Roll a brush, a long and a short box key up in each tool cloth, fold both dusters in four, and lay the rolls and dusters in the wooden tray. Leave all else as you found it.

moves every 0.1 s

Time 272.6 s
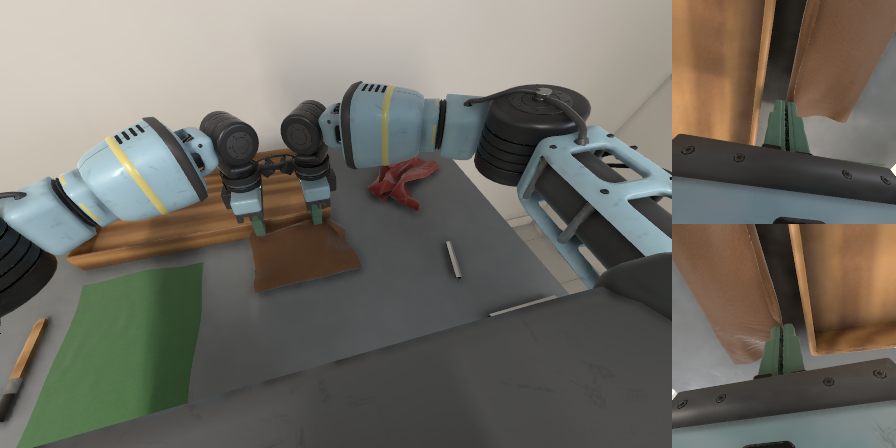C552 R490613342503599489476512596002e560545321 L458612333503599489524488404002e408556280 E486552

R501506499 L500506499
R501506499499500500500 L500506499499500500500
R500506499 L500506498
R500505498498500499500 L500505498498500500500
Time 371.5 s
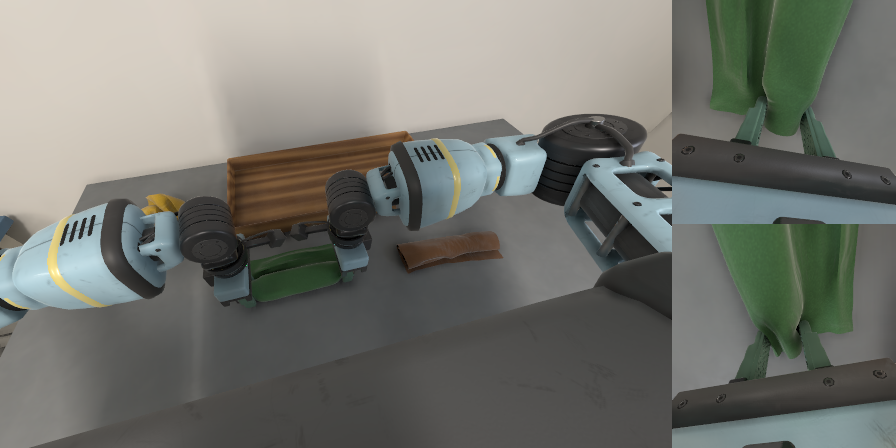C552 R505625317500600500474500597030e581553319 L456624303500600501526501404039e389565265 E486552

L500502499499500500494
R501502499500500500494
L499503499499500500494
R500502499499500499494
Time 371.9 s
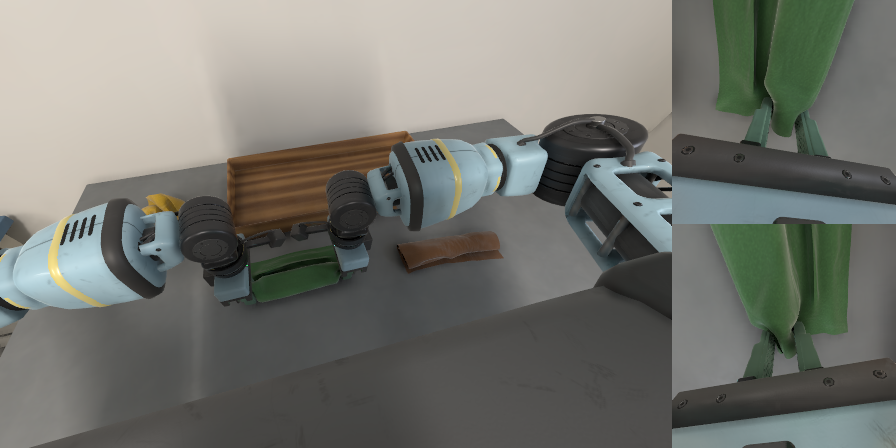C552 R505625317499600501474499597018e581553319 L456624303500600501526501403027e389565266 E486552

L499502499499500500494
R500503499499500500494
L500502499500500500494
R501502499500500500496
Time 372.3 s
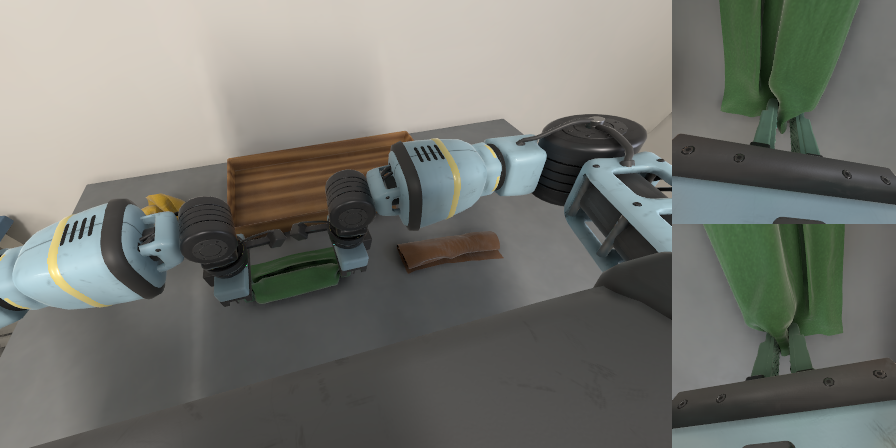C552 R505625317499600500474500597007e581553319 L456624303500600501526501403016e389565266 E486552

L500503499499500500494
R501502499499500499497
L499502499499500500497
hold
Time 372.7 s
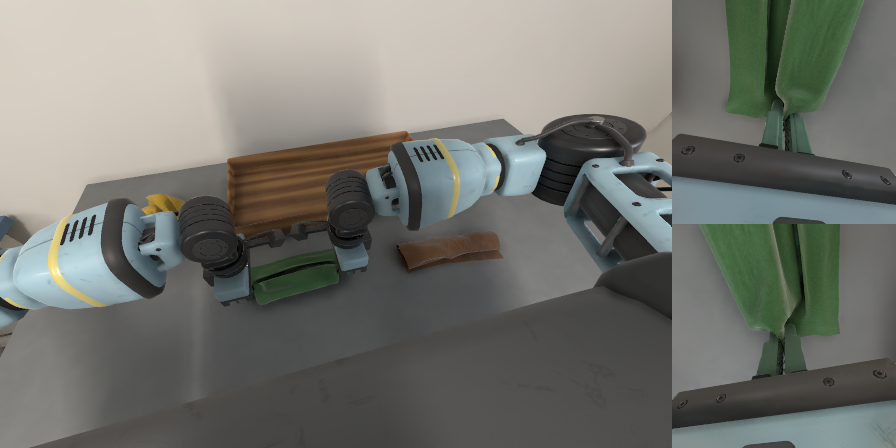C552 R505625317500600500474500597004e581553319 L456624303500600500526500403005e389565266 E486552

L500502499500500500497
R501503500500500500500
hold
R501502499 L500503500
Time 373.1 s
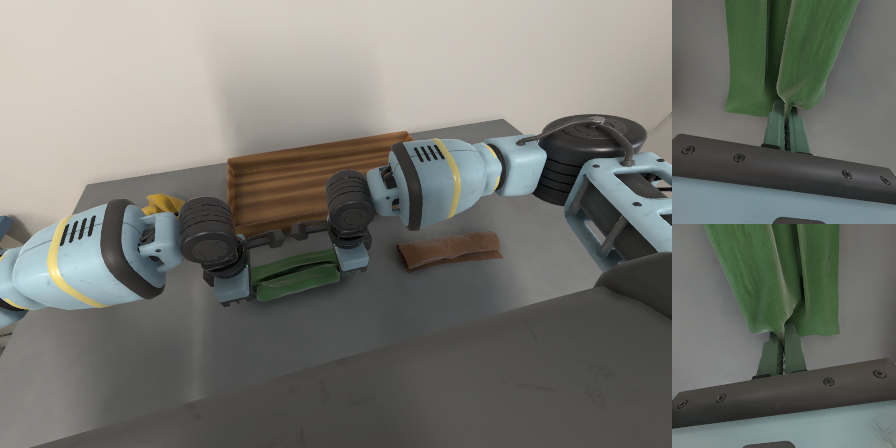C552 R505625317500600500474500597004e581553319 L456624303500600501526501403003e389565266 E486552

hold
R500502500 L499502500499500500504
R500503500
hold
hold
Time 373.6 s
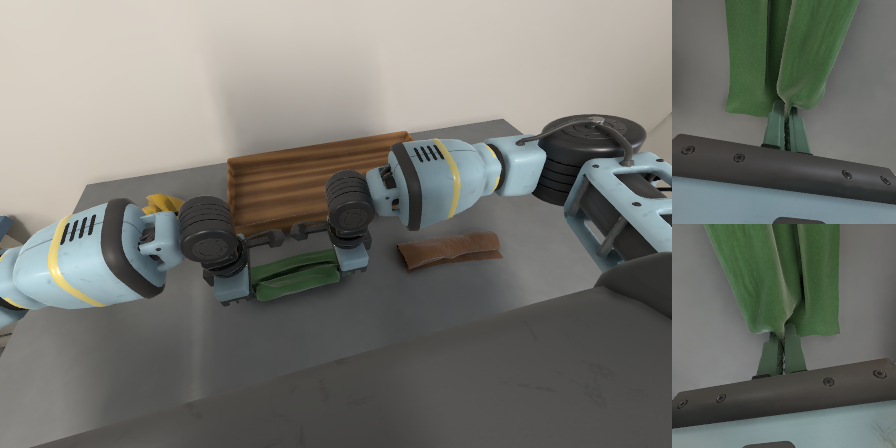C552 R505625317500600500474500597004e581553319 L456624303500600500526500404003e389565266 E486552

R501502500
L500503500
hold
L500502500
R500503500
hold
hold
R500502500
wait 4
R501498499499500500500 L500498499
R501493498498500500500 L500493499498500499500
